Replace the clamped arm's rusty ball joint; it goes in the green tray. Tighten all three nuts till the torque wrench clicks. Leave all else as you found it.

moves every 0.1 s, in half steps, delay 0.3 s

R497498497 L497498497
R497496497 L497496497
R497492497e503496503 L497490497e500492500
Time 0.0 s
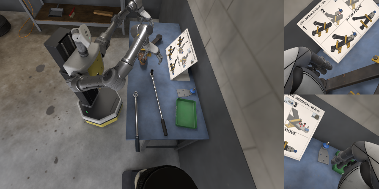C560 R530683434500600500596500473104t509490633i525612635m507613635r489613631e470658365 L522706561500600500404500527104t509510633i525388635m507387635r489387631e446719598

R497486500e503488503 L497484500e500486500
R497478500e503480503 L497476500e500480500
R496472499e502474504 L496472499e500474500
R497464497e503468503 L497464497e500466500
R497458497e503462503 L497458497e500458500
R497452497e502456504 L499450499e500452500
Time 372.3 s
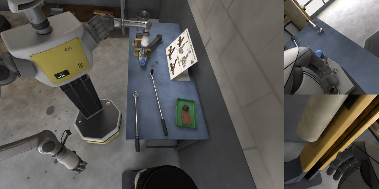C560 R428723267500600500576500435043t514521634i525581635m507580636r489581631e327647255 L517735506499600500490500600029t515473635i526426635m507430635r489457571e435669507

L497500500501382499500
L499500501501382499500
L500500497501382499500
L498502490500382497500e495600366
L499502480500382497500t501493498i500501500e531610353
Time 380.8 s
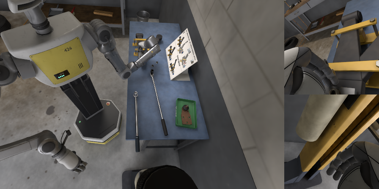C560 R427723266500600500576500435043t514521634i525581635m507580636r489581631e327647255 L517735506500600500564500423024t516467634i526431635m508421637r489456571e478715426

L496500499499520501500t500493498i499502499m499508498r500500499e505500469
L496500499499554501500t502482493i498506497m498514496r500500497e479506458
L496500499500590500500t503470487i498512495m499518494
L492498500500612500500t503468485i498515494m499517493r500500497
L489498500500618500500t503470486i497518493m499515494r500500497
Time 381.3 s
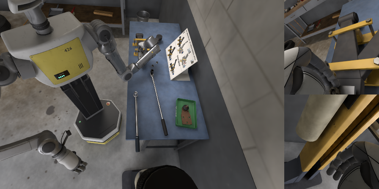C560 R427723266500600500576500435043t514521634i525581635m507580636r489581631e327646255 L517735506500600500554500416019t516464634i525435635m508422636r489456571e479715420

L489498503499618499500t503470486i497520492m499511496r500500497e393514526
L493500504499618499500t503471487i497524491r500500497e438506519
L497500503499620499500t502471486i498527489m500503499r500499497e474502522
L506500500497620497500t503471487i498524492m500502500r500499497e461496559
L511500494497622497500t502475489i498524492m500501500r500499497
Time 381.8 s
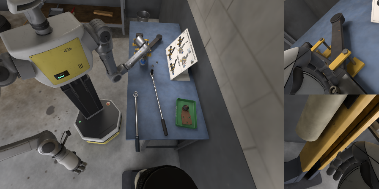C560 R427723266500600500576500435043t514521634i525581635m507580636r489581631e327647255 L516735506499600500461500408011t517461633i525428637m506438631r489456566e454720423

L512498484496622499500t501481491i498522492m500499500r500499497e423478623
L508498477494624500500t500489495i500522493m500501500e432464634
L505500472492624500500t498499500i502520494r500499499
L502500466492624500500t498499501i503519495m500500501r500499499
L502500460492626500500t498503502i504514496m500497502r500499498e477428638
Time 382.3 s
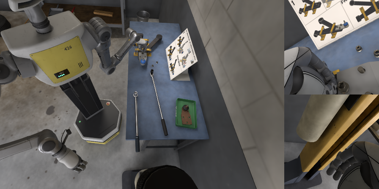C560 R427722268500600500576500435043t514521634i525581635m507580636r489581631e327647255 L516735510499600503401500485000t521439625i520431636m506440630r489455561e440715449

L497496492500490500500t498500501i500513496m500498501e503504491
Lt499497499r500499499
Lt499496499i499511497m500502500r500500501
Lt499496499
Lt499499500i498509497m500500501
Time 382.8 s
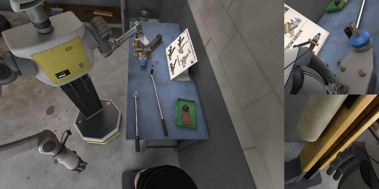C560 R427723267500600500576500435043t514521634i525581635m507580636r489581631e326646255 L520734508501600503407500537000t520443628i525439635m506439632r489453559e437710461

Lt498503502i498508497m501498501r500501502
L493510499497498503500t498508504i498506498m501495502r500501503
L487514490494502503500t497513506i498503499m501497503r500503511
L487516490496536504500t498511505m500500502
L493516496497580503500t498510505m500503501e487452590
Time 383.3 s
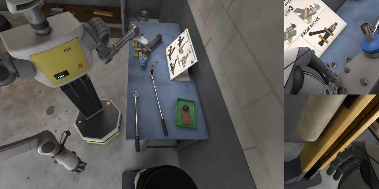C560 R427723266500600500576500435043t514521634i525581635m507580636r489581631e327646255 L518733507501600503406500533000t520443629i527437636m506439633r489454561e437710461

L496516502499610504500m500505500e483414638
L497516503499618501500t498511503m500505500e489384655
L494512503499618501500t499502500i499506498m500503498e517380640
L494512503499618501500t500490495i498512496m499507496r500500497e547384616
L496512504500618503500t502478489i496518493m499512493e567390596
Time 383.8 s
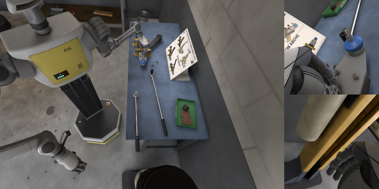C560 R427723266500600500576500435043t514521634i525581635m507580636r489581631e327646255 L517733506501600501439500579000t519447632i526437636m507440635r489457571e434695485

L496512504500614503500t502476487i496518492m499513493r500500497e576396577
L495510506500580503500t502477487r500500497e557428548
L495510506500536503500t502477487r500500497e529468519
Lt502477487r500500497e509494503
Lt502477487r500499497
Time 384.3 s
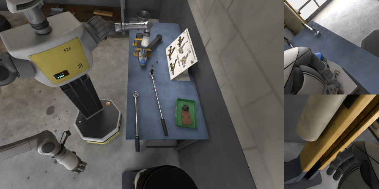C560 R427723266500600500576500435043t514521634i525581635m507580636r489581631e327647255 L517733505501600500535500594000t519446631i526439636m507441634r489456568e449668507

Lt502477487
Lt501485492i497512495m499509495r500500499
L496512507501498501500t498503499i499501498m500499498r500501504
L496512507501490501500t496520503i500492500m500490501r500501506
L495510506500478500500t496524504i500490500m501488502r500501506
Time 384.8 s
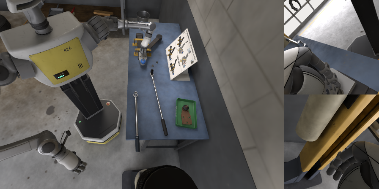C560 R427723266500600500576500435043t514521634i525581635m507580636r489581631e327646255 L517733505500600500542500591000t519446631i526440635m506441634r489456564e450667508

L495508506500446500500t495528505i500490500m501488502r500500504
L495508509501410501500t494531506i500495500m500495500
L495508511501388501500t494533506i500499500m500499500
L493510513501380501500t494534506m500501500
L492510514500380500500t493537506m500501500
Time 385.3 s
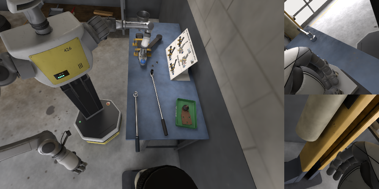C560 R427723266500600500576500435043t514521634i525581635m507580636r489581631e327646255 L517734504500600500507500600008t518453629i526428635m507428635r489457571e442670506

L489510514500380500500t493539506i500501500e397556428
L485510513500380500500t493540506e410566412
L483510512499378501500t493541505e429578395
L480512509499378501500t493542505e455588378
L480512506499378501500t492544504e486598363
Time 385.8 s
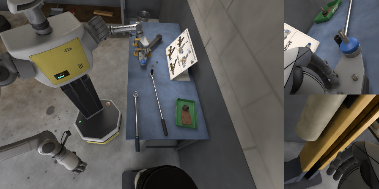C560 R427723266500600500576500435043t514521634i525581635m507580636r489581631e327647255 L519733505501600500418500557011t518456630i526429635m507429635r489457571e418683492

L479512502500380503500e510594364
L479514499500380503500e518568396
L481514496500378503500t492545504e525546430
L483514495500378503500t492546505e557552428
L487514493499380501500e595562414
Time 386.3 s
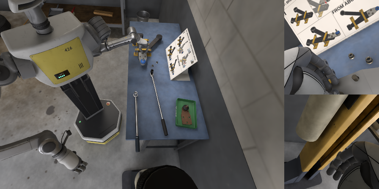C560 R428723267500600500576500435043t514521634i525581635m507580636r489581631e327646255 L518733506501600500410501457010t518456629i526430635m507429635r489457571e416703464

L488514492499380501500t492547505e620558413
L491514489497380503500t492547504e640546412
L493516487497380503500
L495516485499380501500e654514430
L500516486500382503500e670498421
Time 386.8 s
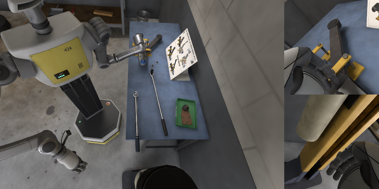C560 R427723267500600500576500435043t514521634i525581635m507580636r489581631e327646255 L517733508501600500492500400012t517458631i526430635m507429635r489457571e441716446

L502516483499416504500e634490431
Le567492458
L508518486500492503500
hold
hold
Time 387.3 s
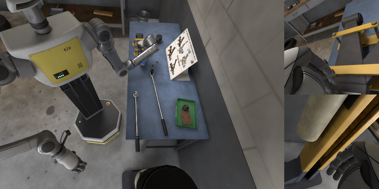C560 R427723267500600500576500435043t514521634i525581635m507580636r489581631e327646255 L515733507501600500565500424014t517459631i526430635m507429635r489457571e473716433

Lt494534504
L508518486499502501500t497514504i500504500m500504500e506502479
L510518487499504501500t499506504
L508516488499504501500t499505504i500504500m500505500
L505514494499510501500t498511505i500504500m500505500
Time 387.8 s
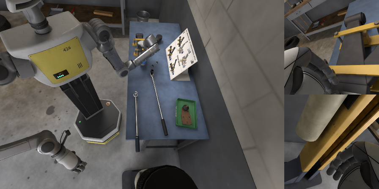C560 R427723266500600500576500435043t514521634i525581635m507580636r489581631e327647255 L516733507500600501564500424011t518457630i526430635m507430635r489457571e474716431

L501514499499524501500t497513505i500502500m500502500
L500514503499560501500t497509503i499504499m500503499r500500499
L499514501499596501500t499497499i498509497m499508496r500500497
L499512499499614501500t500492497i498512496m499511495e359510521
L500510500500618500500t499493498i499510497r500500497e347496546
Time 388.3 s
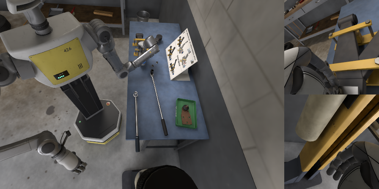C560 R427723266500600500576500435043t514521634i525581635m507580636r489581631e327646255 L517733505500600500547500412000t519448629i526436635m507436635r489457571e468718430

L500508503500618500500t499496499i499509497m500505498r500500497e323470597
L500508503499618499500t499498499i499507497m500503498r500500497e305432652
L497510500497616500500t498501500i499505498m500501499r500500497e325404659
L496512499496614502500t498504501i499503499m500499500r500499497e368394640
L496510499497614503500t498505502i499503499m500499501r500499497
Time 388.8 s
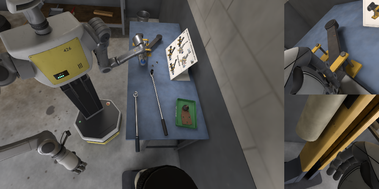C560 R427723266500600500576500435043t514521634i525581635m507580636r489581631e327646255 L517733506500600502449502414000t519448629i526439634m506442632r489457566e428713451

L496510499499616501500t498505503m500500501r500499497e440382625
L496510499497618500500t498503502i499505498m500502500r500499498e473374628
L494512500497618500500t498503502i499506498m500503499e510396609
L494512500499616501500t498503502i499507498m500504499r500498499e547452569
L496512499499616501500t498504502e575496540
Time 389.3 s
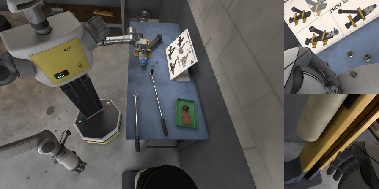C560 R427723266500600500576500435043t514521634i525581635m507580636r489581631e327646255 L517734506500600501400500499000t520446628i526436635m506440633r489455561e408683486

L496510499499618501500t498504502i498507498m500503499e589490545
L496512499499620501500t498505502i498505498m500502499e599470555
L493512502500620503500t498505503i499504499m501500500e605460555
L493512502500620503500t498506503
L494512503501618501500t498505503
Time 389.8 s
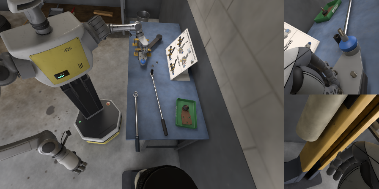C560 R427723266500600500576500435043t514521634i525581635m507580636r489581631e327646255 L517734506501600500448500586000t519447629i525437635m506441633r489453560e426674501

L494512503501612501500t498506503e597456528
L495512506500576503500t498507503i499503499
L495512506500534503500t498508503i499502499m500499500
Lt498509503
R499496504 Li500501500r500501501
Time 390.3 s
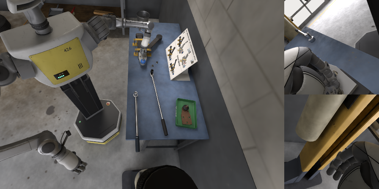C560 R427723266500600500576500435043t514521634i525581635m507580636r489581631e327646255 L517734505501600500538500592000t519447629i525438635m507440634r489453560e449663510

hold
Lt497511504i500499500m500497501r500501503
L496512507501496501500t497516505i500495500m500493501r500501506
L496512507501488501500t496520505i500493500m500491501r500500507
L496512507501476501500t496522505i501493500m500493501r500501506
L496512510500444500500t495526506r500501505
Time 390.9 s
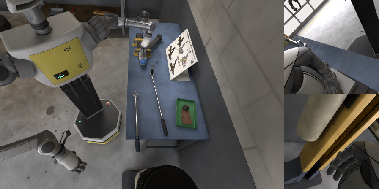C560 R427723266500600500576500435043t514521634i525581635m507580636r489581631e327646255 L517734505501600500542500591000t519448629i525437635m507438634r489455562e450663510

L496512510500408500500t495529506
L495512511500386500500t494532506r500501502
L493512513499380501500t494535507i500500501e394562447
L492512514499378501500t494536506e393576427
L488512513500378500500t493539506e398574418
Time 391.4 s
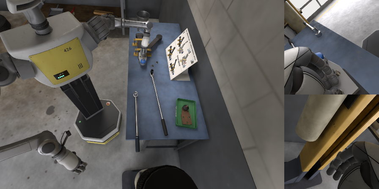C560 R427723266500600500576500435043t514521634i525581635m507580636r489581631e327646255 L517734504500600500495500600007t518453629i526429635m507430635r489456571e436668507

L486514512501380501500t493540506e410568409
L482514510499380501500t493541505e426568403
L482514508499380501500t493542505e449580388
L480516506499380501500t492544504e480598369
L480516501500380503500t492545504e514604360
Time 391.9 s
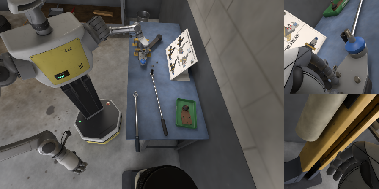C560 R427723266500600500576500435043t514521634i525581635m507580636r489581631e327646255 L519733505500600500411500546010t518456630i526429636m507430635r489457572e414685488

L480516498500378503500t492546504e526580387
L481516496500378503500e534556420
L484516493499380501500t492547504e563558422
L486516492499380501500e598564411
L487516490499378501500t492547504e622560411
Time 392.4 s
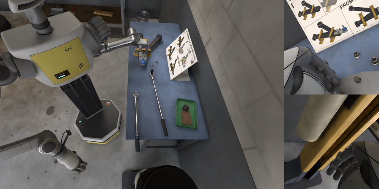C560 R428723267500600500576500435043t514521634i525581635m507580636r489581631e327646255 L518733507501600500416501446009t518455630i526429636m507430635r489457572e417705463

L491516489500378503500t492548504e640548412
L493516487497380503500
L497516486497380503500e658514429
L500516486499384501500e670498418
L502518483500422503500e624492430
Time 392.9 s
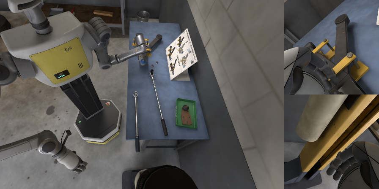C560 R427723267500600500576500435043t514521634i525581635m507580636r489581631e327646255 L517733508501600501505501400011t518457631i526429636m507430635r489457572e449717444

hold
L508518486500494503500
L508518486
Lt495531504i500503499m500501500
Lt498513504i500506500m500505500e505502483
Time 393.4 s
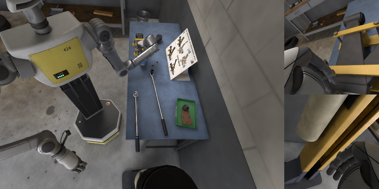C560 R427723266500600500576500435043t514521634i525581635m507580636r489581631e327646255 L515733507501600501565500424013t517459631i526430636m507430635r489457572e472716433

L511518486499502501500t498509504
L508516488499502501500t498510504i500505500m500505500e505502483
L505516494499504501500t498511505m500504500e501502487
L501514499499510501500t497515505m500501500
L501514499499522501500t497509503i499505498m500503498r500500499
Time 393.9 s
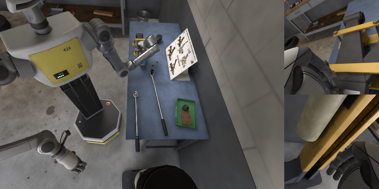C560 R427723266500600500576500435043t514521634i525581635m507580636r489581631e327647255 L516733506501600501564500423000t519451629i526435636m507434635r489457572e473716431

L500514500499556501500t498501501i498509497m499506497r500500497
L500514500499592501500t499498499i498510496m499508496
L500512500500612500500t498498500r500500497e361510523
L500512500500618500500t498499500i498510497m500505498r500500497e350496543
L500510500500620500500t498500501i498509498r500500497e326470592
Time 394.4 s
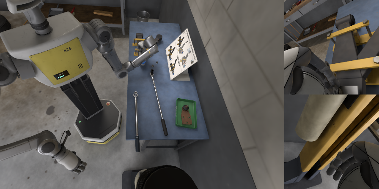C560 R427723266500600500576500435043t514521634i525581635m507580636r489581631e327646255 L516734506500600500540500408000t519448628i526438635m507439634r489457570e462718432

L501510501500618500500t498500501r500500497e306430647
L499512499497616500500t498501501i498508497m500503499r500500497e322400662
L494512497496614502500t498504502i499505498m500501500r500499497e367392641
L494512497496614502500t498507503i499505498m500500501r500499497
L496512499496616502500t497509504i499505499e439382624
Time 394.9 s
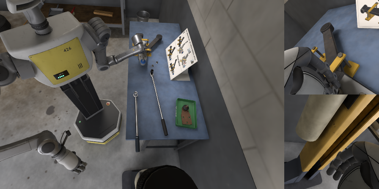C560 R427723266500600500576500435043t514521634i525581635m507580636r489581631e327646255 L517734506500600502442502419000t519448629i526439635m506442633r489457565e420707459

L496512499497618500500m500501500r500499498e471370630
L494514500499618501500t497511505i499505499r500498499e508386614
L492514500499616501500t497512504i499504498m500500499e543442574
L493514502499616501500i499504499m500499500r500500501e572494540
L494512500499618501500t497514505i499504499r500501503e589494543
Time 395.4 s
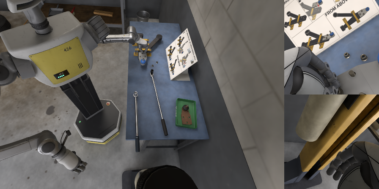C560 R427723266500600500576500435043t514521634i525581635m507580636r489581631e327646255 L517734506500600501400500508000t519447629i526438636m506440634r489455561e409677492

L494512500499620501500t497512505r500501503e601472554
L493512502500620503500t497509504i499505498m500502499r500500501e606460553
L493512504500618503500t498509504e610464543
L493514504500618503500m500502500r500500499
L495512506500616503500r500500499e603460528
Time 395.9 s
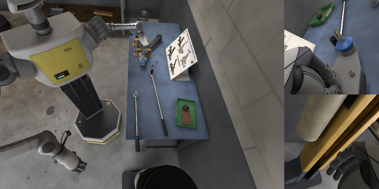C560 R427723266500600500576500435043t514521634i525581635m507580636r489581631e327646255 L518734505501600500456501590000t519448629i525438636m507439634r489455564e431670504

L495512506500582503500t498508504m500501500e571466518
L496512507501538501500t498508504r500499499
L496512507501508501500t498509504
hold
Lt498508503i500503499m500499500
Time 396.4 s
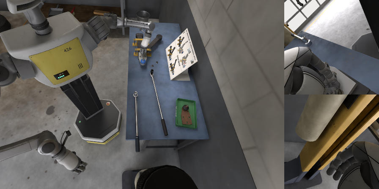C560 R427723266500600500576500435043t514521634i525581635m507580636r489581631e327646255 L517734505501600499540501591000t519448629i525439635m507440634r489455563e450662511

Lt499503502i500501500m500499500
L496512507501498501500t500501500i500499500
L496512507501490501500
L495512506501478501500i500499500m500499500
L495512506500446500500t499503501
L493510504500410500500t499505502i499498500m500498500
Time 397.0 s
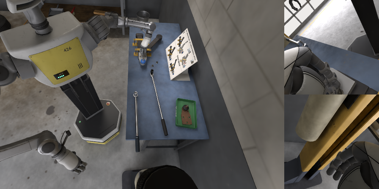C560 R427723266500600500576500435043t514521634i525581635m507580636r489581631e327646255 L517734505500600500541500591000t519447628i526437636m507439634r489454562e450662510

L492510506500388500500t497514504i500493499m500493500r500501502e398554462
L490510505500382500500t496522506i499492499m500491500r500502505e389570442
L490510505500380500500t495529508i500493499m500493501r500502507e389568434
L490510505500380500500t494534508i500498500m500497501e395558428
L489510506500378500500t493537508i500501500r500501504e406562417
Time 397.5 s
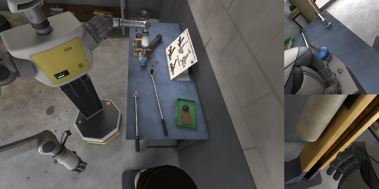C560 R427723266500600500576500435043t514521634i525581635m507580636r489581631e327646255 L518734506500600500476500597000t520448627i525432635m507434634r489454563e432671504

L486512506500380500500t493541507e423574400
L485512505499380501500t493542507r500500502e444582390
L483514503499380501500t492543506r500500501e476596373
L483514501500382500500t492544506e509606360
L483514498501382501500t492545505e549612346
